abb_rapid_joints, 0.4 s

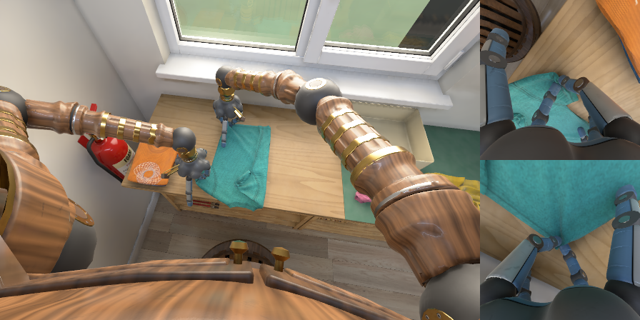R joints -11 73 -109 41 93 -64 -35, 741 169 860, 0 1 -100, 0 100 1, 0, tips 0 -9 178, 128 0 171, 0 10 181, -122 0 173. L joints 59 78 -132 124 53 -65 -13, 441 250 860, 0 0 -100, 1 100 0, 0, tips 0 9 181, 122 0 174, 0 -10 180, -121 0 175. Torso joints 485. Base. Camera 100 14 1711, 46 7 -88, 15 -99 0
T_ROB_R: MoveAbsJ [-11.3,73.0,-109.0,41.3,92.9,-64.2,-35.0], vmax, fine, tool0;
T_ROB_R: g_MoveTo 0.0;
T_ROB_R: Set_thumb [0.0,-8.8,177.6];
T_ROB_R: Set_index [128.0,0.1,171.5];
T_ROB_R: Set_middle [-0.1,10.2,180.7];
T_ROB_R: Set_ring [-121.9,-0.2,173.4];
T_ROB_L: MoveAbsJ [58.9,78.0,-131.9,123.9,53.5,-65.2,-12.6], vmax, fine, tool0;
T_ROB_L: g_MoveTo 0.0;
T_ROB_L: Set_thumb [0.0,8.8,180.8];
T_ROB_L: Set_index [122.1,0.1,174.2];
T_ROB_L: Set_middle [-0.2,-10.3,179.5];
T_ROB_L: Set_ring [-121.3,0.1,174.7];
Set_torso [485.2];
Set_base [0.0,0.0,0.0];

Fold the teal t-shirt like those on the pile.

T_ROB_R: MoveAbsJ [-5.7,73.6,-108.4,49.2,91.9,-61.2,-33.3], vmax, fine, tool0;
T_ROB_R: Set_thumb [0.0,15.4,160.4];
T_ROB_R: Set_index [123.4,0.1,174.1];
T_ROB_R: Set_middle [-0.1,-30.0,148.0];
T_ROB_R: Set_ring [-115.2,-0.2,177.3];
T_ROB_L: MoveAbsJ [54.8,79.0,-129.0,126.9,54.9,-72.1,-7.5], vmax, fine, tool0;
T_ROB_L: Set_thumb [0.0,-21.8,159.1];
T_ROB_L: Set_index [115.8,0.1,176.4];
T_ROB_L: Set_middle [-0.2,28.5,149.7];
T_ROB_L: Set_ring [-116.0,0.1,176.8];
